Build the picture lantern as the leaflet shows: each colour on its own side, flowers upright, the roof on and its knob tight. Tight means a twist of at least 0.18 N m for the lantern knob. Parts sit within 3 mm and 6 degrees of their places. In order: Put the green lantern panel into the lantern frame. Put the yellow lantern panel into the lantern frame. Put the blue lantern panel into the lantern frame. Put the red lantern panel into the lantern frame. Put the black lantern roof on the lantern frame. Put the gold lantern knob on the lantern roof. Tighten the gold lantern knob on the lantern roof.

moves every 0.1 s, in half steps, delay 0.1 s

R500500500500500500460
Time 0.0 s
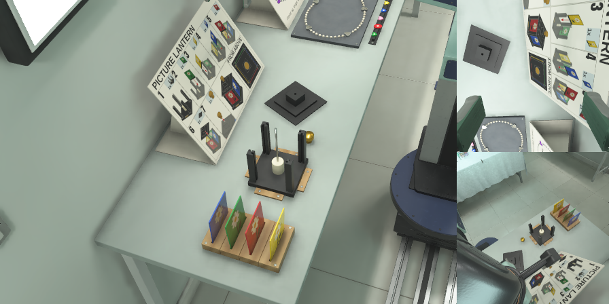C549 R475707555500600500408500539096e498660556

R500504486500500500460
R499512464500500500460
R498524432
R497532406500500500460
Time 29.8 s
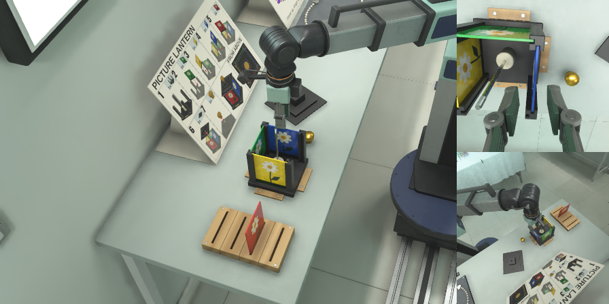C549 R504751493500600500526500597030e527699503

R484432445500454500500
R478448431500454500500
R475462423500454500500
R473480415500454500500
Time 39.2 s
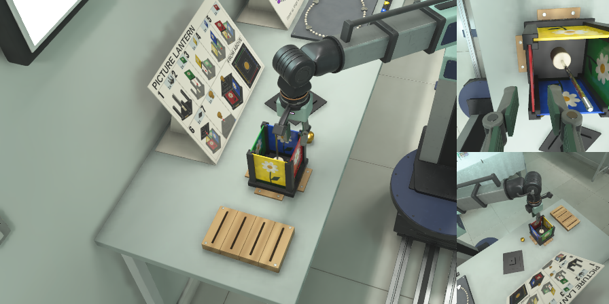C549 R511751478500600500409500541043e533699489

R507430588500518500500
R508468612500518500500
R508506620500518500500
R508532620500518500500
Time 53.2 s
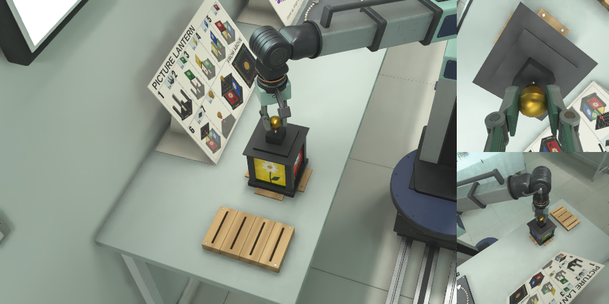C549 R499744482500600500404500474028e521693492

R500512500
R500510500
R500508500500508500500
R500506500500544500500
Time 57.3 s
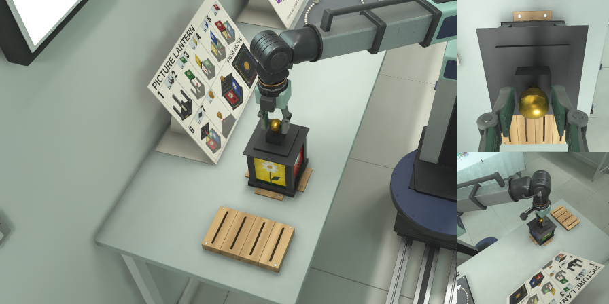C549 R499747482500600500596500472039e522695493

R500500500502366500500
R500500500502366500500
R500500500500366500500
R500500500500368500500
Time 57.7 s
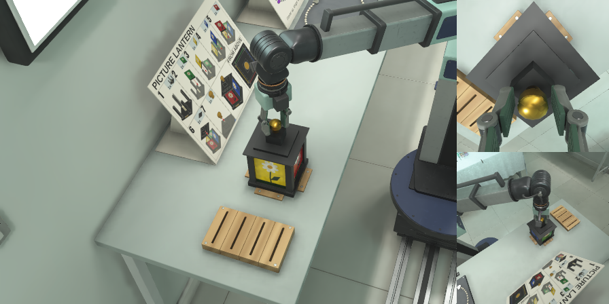C549 R499747482500600500586500551039e521695493

R500500500500368500500
R500500500500368500500
R500500500500368500500
R500500500500366500500
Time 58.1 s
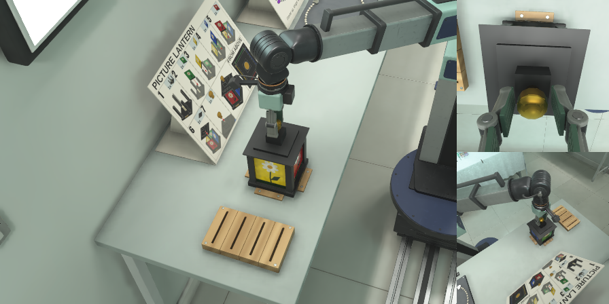C549 R499747482500600500521500598039e521695493

R500500500500366500500
R500500500500366500500
R500500500500368500500
R500500500500368500500
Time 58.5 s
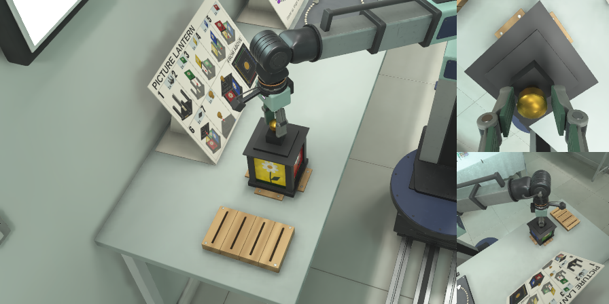C549 R499747482500600500442500582039e521695493

R500500500500368500500
R500500500500366500500
R500500500500366500500
R500500500500368502500
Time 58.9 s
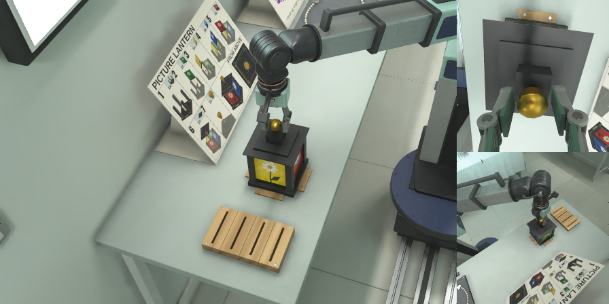C549 R499747482500600500401500514039e521695493

R500500500500368502500
R500500500500368500500
R500500500500366500500
R500502500500366500500
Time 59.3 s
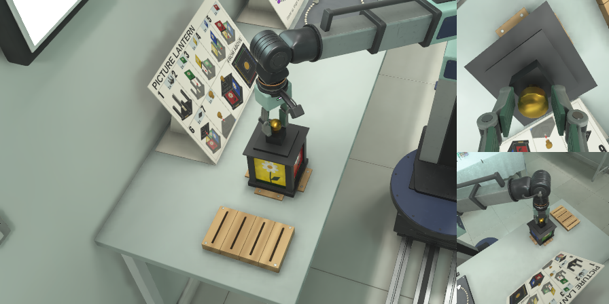C549 R499747482500600500423500437039e521695493

R500500500500366500500
R500500500500376500500
R500500500500414500500
R500500500500456500500
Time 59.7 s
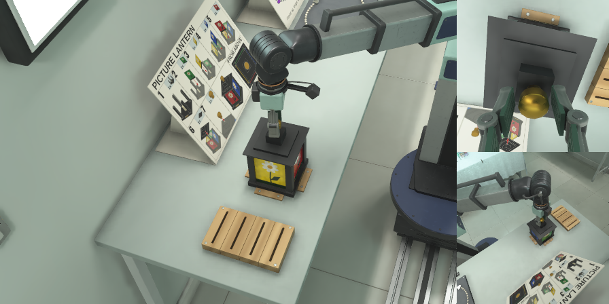C549 R499747482500600500493500400039e521695493

hold
hold
hold
R500500500500500500483
hold
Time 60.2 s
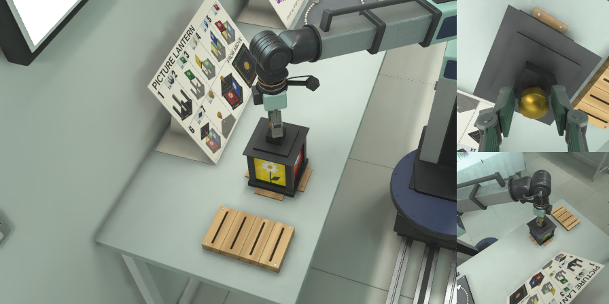C549 R499747482500600500512500401039e521695493

hold
hold
hold
hold
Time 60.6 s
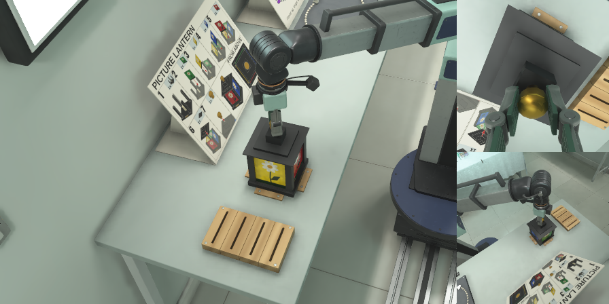C549 R499747482500600500513500401028e521695492

R500500500500508500492
R500500500500546500500
R500500500500590500500
R500500500500620500500
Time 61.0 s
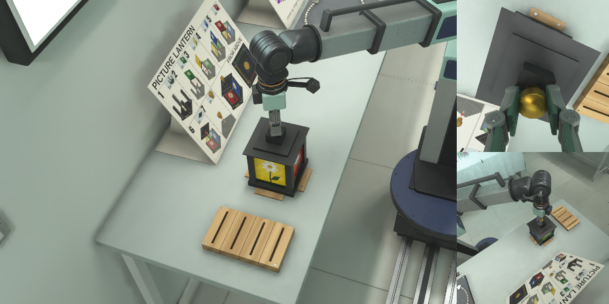C549 R499747482500600500497500400028e521695493

R500500500500630500500
R500500500500632500500
R500500500500634500500
R500500500500634500500
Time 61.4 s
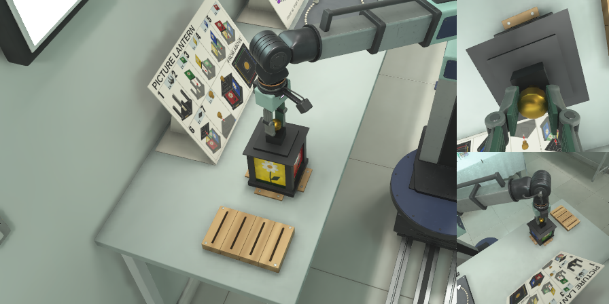C549 R499747482500600500427500432028e521695493

R500500500500634500500
R500500498500632500500
R500500498500632500500
R500500498500634500500
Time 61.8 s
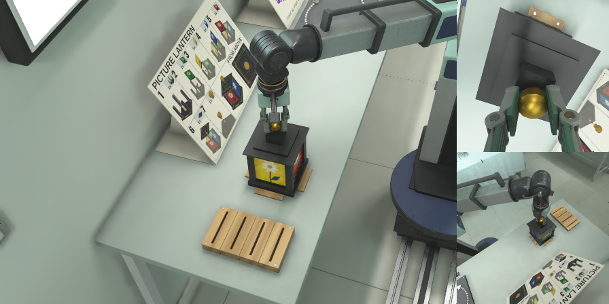C549 R499747482500600500400500508028e521695493

R500500500500634500500
R500500500500634500500
R500500500500632500500
R498500500500632500500
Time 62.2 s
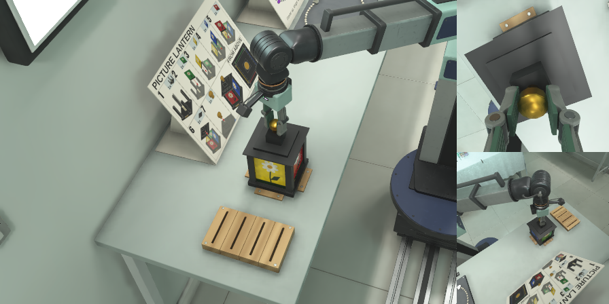C549 R500747482500600500438500579028e521695493

R498500500500634500500
R498500500500634500500
R500500500500634500500
R500500500500632500500
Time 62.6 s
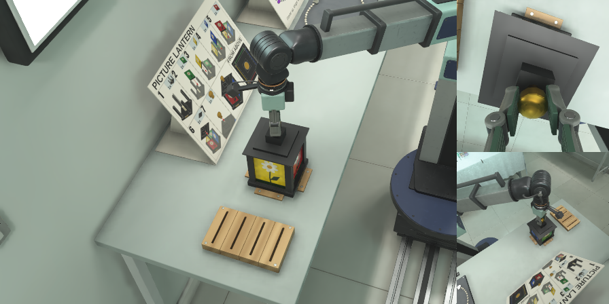C549 R499747482500600500515500599028e521696493

R500500500500632500500
R500500500500634500500
R500500500500634500500
R500500502500634500500
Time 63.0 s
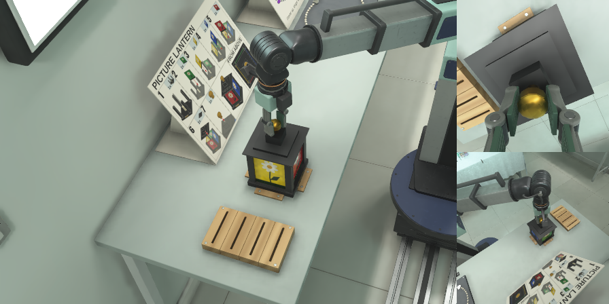C549 R499747482500600500583500556028e521696492

R500500502500632500500
R500500502500632500500
R500498500500634500500
R500498500500634500500
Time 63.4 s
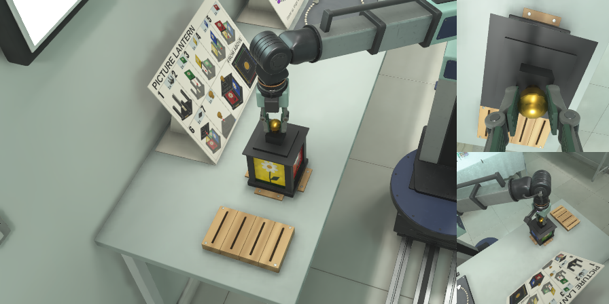C549 R499747482500600500597500478028e521696492

R500498500500626500500
R500498500500588500500
hold
hold
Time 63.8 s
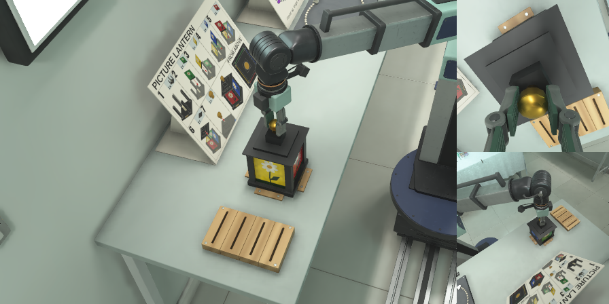C549 R499747482500600500562500422028e521696492

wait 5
R502496500
hold
hold
R500496500500500500511
hold
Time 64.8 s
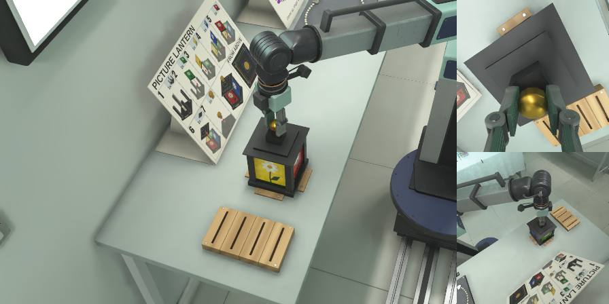C549 R499747482500600500560500420028e521696492

hold
hold
R500502500500476500500
R500500500500432500500
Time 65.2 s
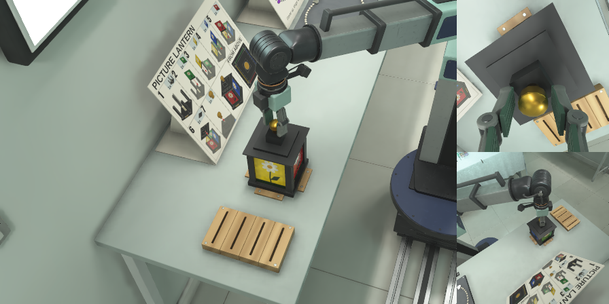C549 R499747482500600500561500421039e521695492

R500500500500394500500
R500500500500374500500
R500500500500368500500
R500500500500366500500
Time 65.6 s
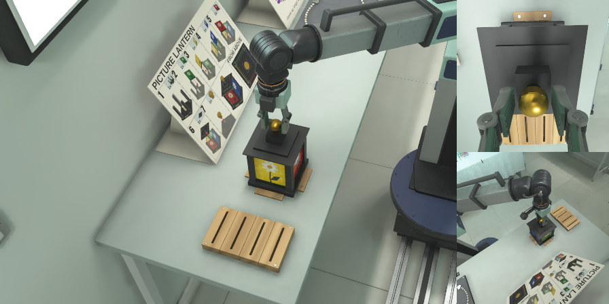C549 R499747482500600500596500472039e521695492

R500500500500366500500
R500500500500368500500
R500500500500368500500
R500500500500368500500
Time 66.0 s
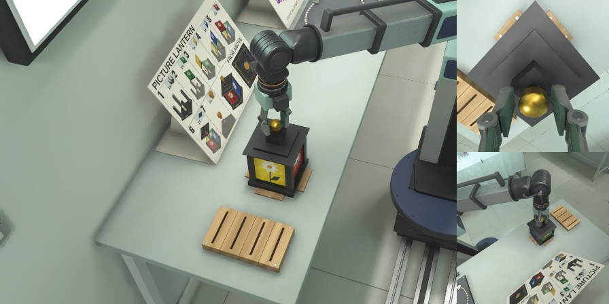C549 R499747482500600500586500551039e521695492

R500500500500366500500
R500500500500366500500
R500500500500366500500
R500500500500368500500
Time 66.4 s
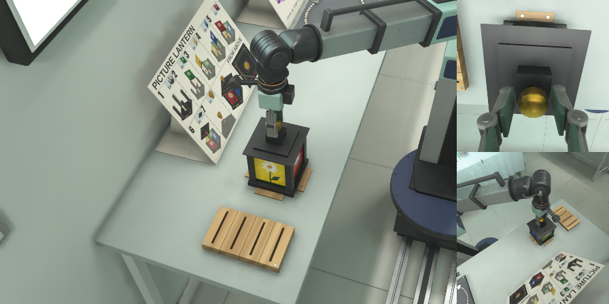C549 R499747482500600500521500598039e521695492

R500500500500368500500
R500500500500368500500
R500500500502366500500
R500500500502366500500
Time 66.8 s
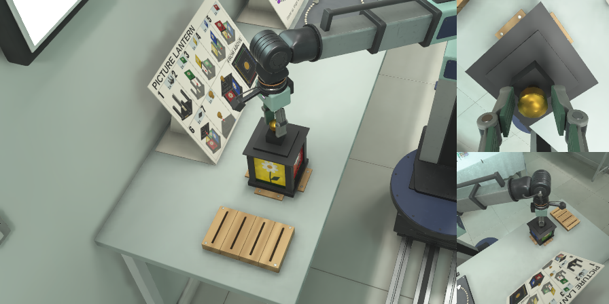C549 R499747482500600499443500582039e521695493

R500500500500368500500
R500500500500368500500
R500500502500368500500
R500500500500366500500
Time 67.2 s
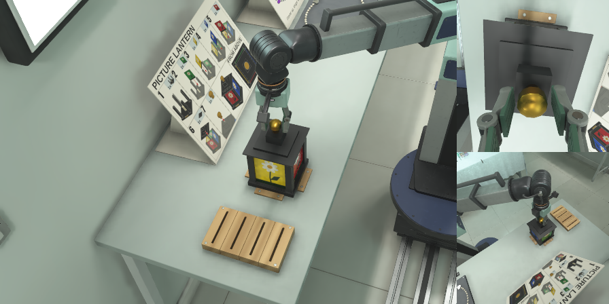C549 R499747482500600500401500514039e521695493

R500500500500366500500
R500500500500366500500
R500500500500368500500
R500500500500368500500
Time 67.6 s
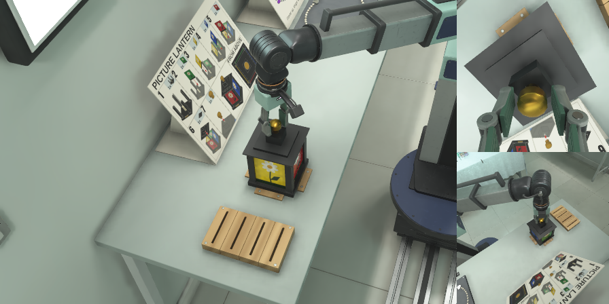C549 R499747482500600500423500436039e521695493

R500500500500368500500
R500500500500366500500
R500500500500392500500
R500500500500436500500
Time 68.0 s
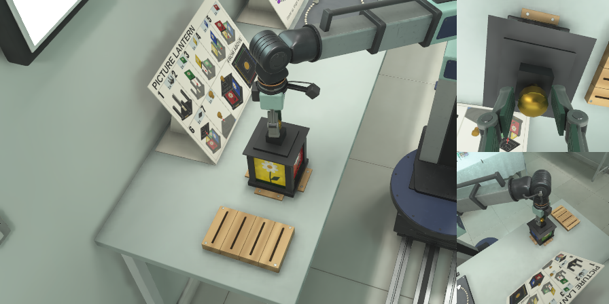C549 R499747482500600500493500400039e521695492

hold
R500500500500494500500
hold
hold
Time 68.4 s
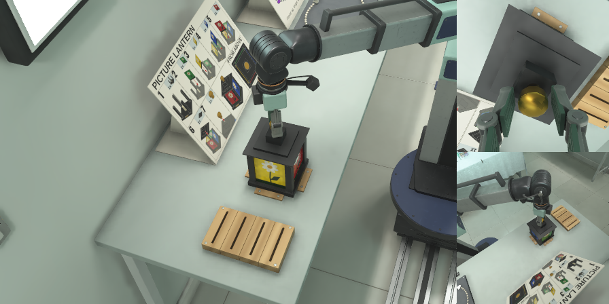C549 R499747482500600500512500401039e521695492

hold
hold
hold
R500502500
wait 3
R500500500500500500483
hold
hold
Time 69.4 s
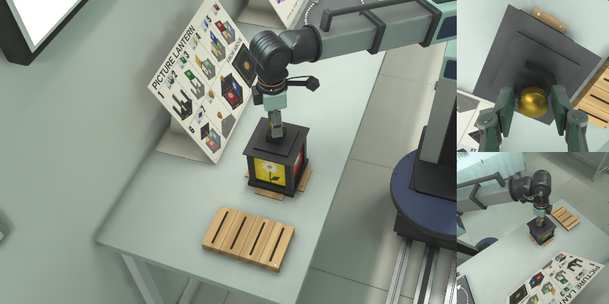C549 R499747482500600500512500401039e521695492

hold
hold
hold
R500500500500508500492
